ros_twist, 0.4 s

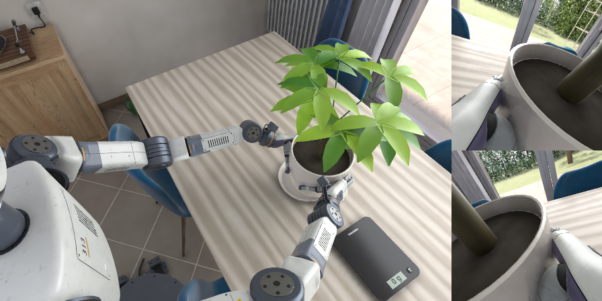R 791 -29 129, 17 81 -56, 98 -21 -1, 96, tips 7 -35 107, 16 130 107, 2 125 113, -13 120 113, -28 116 93. L 789 52 127, 16 -82 -55, -98 -21 2, 96, tips 9 33 109, 16 -132 105, 1 -127 112, -13 -121 113, -28 -118 91. Base. Camera 302 -341 979, 25 54 -80, 87 -49 -5

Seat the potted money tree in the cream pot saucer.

right_twist: {linear: {x: 0.000, y: 0.000, z: 0.000}, angular: {x: 0.00, y: 0.00, z: 0.00}}
right_gripper: {position: 0.096}
right_thumb: {thumb_x: 0.000, thumb_y: 0.000, thumb_z: 0.000}
right_index: {index_x: 0.000, index_y: 0.000, index_z: 0.000}
right_middle: {middle_x: 0.000, middle_y: 0.000, middle_z: 0.000}
right_ring: {ring_x: 0.000, ring_y: 0.000, ring_z: 0.000}
right_little: {little_x: 0.000, little_y: 0.000, little_z: 0.000}
left_twist: {linear: {x: 0.000, y: 0.000, z: 0.000}, angular: {x: 0.00, y: 0.00, z: 0.00}}
left_gripper: {position: 0.096}
left_thumb: {thumb_x: 0.000, thumb_y: 0.000, thumb_z: 0.000}
left_index: {index_x: 0.000, index_y: 0.000, index_z: 0.000}
left_middle: {middle_x: 0.000, middle_y: 0.000, middle_z: 0.000}
left_ring: {ring_x: 0.000, ring_y: 0.000, ring_z: 0.000}
left_little: {little_x: 0.000, little_y: 0.000, little_z: 0.000}
cmd_vel: {linear: {x: 0.000, y: 0.032}, angular: {z: 0.000}}
